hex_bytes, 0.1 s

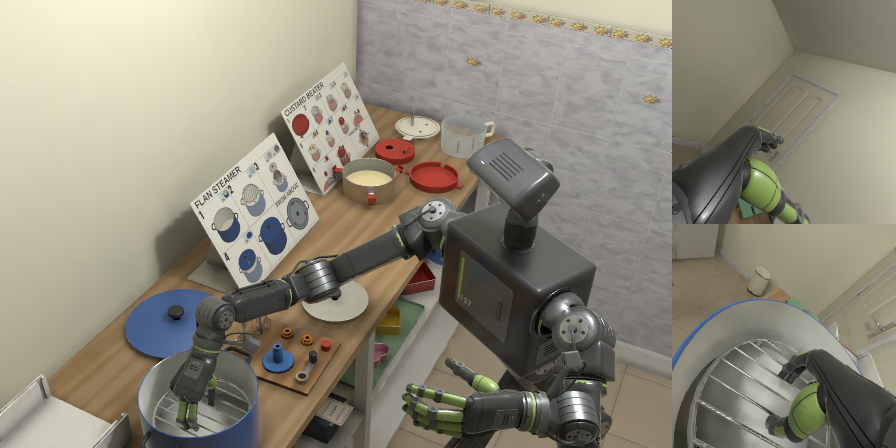R -276 1323 1152, 0 100 2, -45 2 -89, 52, tips 15 12 124, 24 79 125, 6 79 125, -10 43 56, -22 42 51. L 157 900 858, -79 0 62, 60 24 76, 96, tips 15 12 123, 21 -106 124, 4 -106 125, -13 -107 122, -28 -104 102. Base. Camera 1400, 1 58 81, 100 -1 0

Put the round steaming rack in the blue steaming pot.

8048008828008008009C6800800800800800800800800800800800800800800800800800800800800800000800800800800800800800800800800800800800800800800800800
